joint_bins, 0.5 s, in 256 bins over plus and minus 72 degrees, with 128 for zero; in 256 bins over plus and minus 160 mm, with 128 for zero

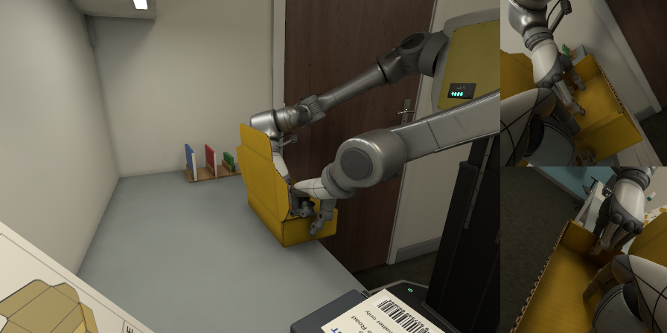R joints 45 41 -49 97 78 -63 -30, 629 -111 18, 0 1 -100, 18 98 0, 42, tips 12 10 133, 16 90 135, 7 47 78, -11 43 70. L joints 80 45 -101 101 87 -18 -10, 622 25 34, 6 -9 -99, -18 98 -10, 0, tips 17 -41 133, 18 -61 133, 7 -49 66, -11 -46 60. Torso joints 768. Base. Camera 892 441 343, -30 -90 -32, -95 32 -2

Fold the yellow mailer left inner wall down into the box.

133 123 127 120 128 127 127 104 128 128 128 128 128 128 128 128 128 128 128 128 117 132 151 121 159 113 74 0 128 131 129 129 128 128 128 128 128 128 128 128 129 128 128 128
